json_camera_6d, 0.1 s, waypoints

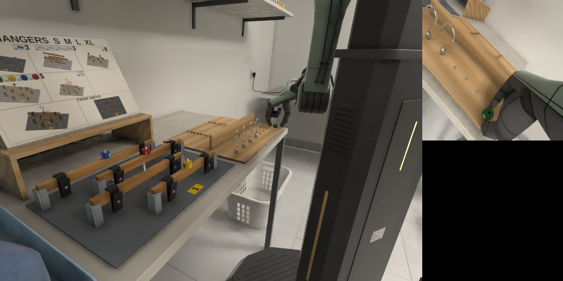R 317 -85 1129, -2 93 37, -95 -13 28, 20, tips 20 29 149, 20 84 150, 8 52 89, -13 48 80. Base. Camera 346, 2 -93 -36
{"arm": {"position": [0.317, -0.085, 1.129], "rotation": [-0.306, 0.343, -0.888, -0.952, -0.129, 0.278], "gripper": 0.020, "thumb": [0.020, 0.029, 0.149], "index": [0.020, 0.084, 0.150], "middle": [0.008, 0.052, 0.089], "ring": [-0.013, 0.048, 0.080]}, "base": [0.000, 0.000, 0.000]}

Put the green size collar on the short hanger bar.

{"arm": {"position": [0.316, -0.082, 1.128], "rotation": [-0.303, 0.335, -0.892, -0.953, -0.118, 0.280], "gripper": 0.015, "thumb": [0.020, 0.033, 0.149], "index": [0.021, 0.081, 0.150], "middle": [0.008, 0.052, 0.089], "ring": [-0.014, 0.048, 0.078]}, "base": [0.000, 0.000, 0.001]}
